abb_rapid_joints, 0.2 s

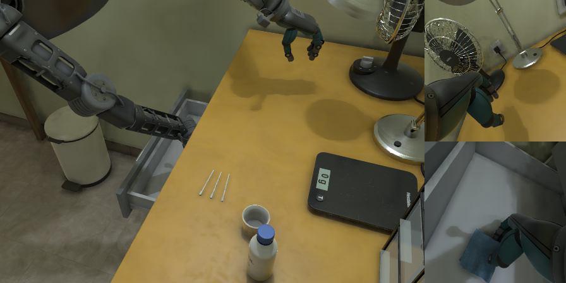R joints 35 -13 -94 29 55 -41 -25, 360 73 494, -8 -43 -90, 17 88 -44, 29, tips 15 24 124, 21 68 124, 4 68 124, -12 70 121. L joints 66 26 -58 89 20 -101 69, 664 181 1022, 9 13 -99, -86 -49 -14, 37, tips 15 -20 124, 21 -73 126, 4 -73 126, -12 -73 122. Torso joints 332. Base. Camera 865 -679 1561, -34 62 -71, 88 48 0
T_ROB_R: MoveAbsJ [35.2,-12.7,-93.6,29.1,54.8,-40.9,-24.5], vmax, fine, tool0;
T_ROB_R: g_MoveTo 28.9;
T_ROB_R: Set_thumb [14.9,24.2,124.1];
T_ROB_R: Set_index [20.9,68.0,123.6];
T_ROB_R: Set_middle [4.4,68.2,124.0];
T_ROB_R: Set_ring [-12.5,70.5,121.2];
T_ROB_L: MoveAbsJ [65.9,26.1,-57.7,88.9,20.5,-101.2,68.5], vmax, fine, tool0;
T_ROB_L: g_MoveTo 37.4;
T_ROB_L: Set_thumb [14.9,-20.4,124.2];
T_ROB_L: Set_index [21.4,-72.7,125.6];
T_ROB_L: Set_middle [4.0,-72.9,125.7];
T_ROB_L: Set_ring [-12.4,-73.4,121.9];
Set_torso [331.7];
Set_base [0.0,0.0,0.0];

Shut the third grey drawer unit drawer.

T_ROB_R: MoveAbsJ [35.6,-11.1,-93.5,32.9,54.1,-41.2,-22.8], vmax, fine, tool0;
T_ROB_R: g_MoveTo 41.6;
T_ROB_R: Set_thumb [15.0,23.8,124.1];
T_ROB_R: Set_index [20.9,81.3,125.7];
T_ROB_R: Set_middle [3.4,80.2,128.0];
T_ROB_R: Set_ring [-12.5,69.5,121.2];
T_ROB_L: MoveAbsJ [66.0,26.1,-57.6,89.0,20.5,-101.3,68.5], vmax, fine, tool0;
T_ROB_L: g_MoveTo 37.5;
T_ROB_L: Set_thumb [15.0,-20.2,124.2];
T_ROB_L: Set_index [21.3,-72.4,125.6];
T_ROB_L: Set_middle [4.0,-72.8,125.7];
T_ROB_L: Set_ring [-12.4,-73.5,121.8];
Set_base [0.1,0.0,0.0];
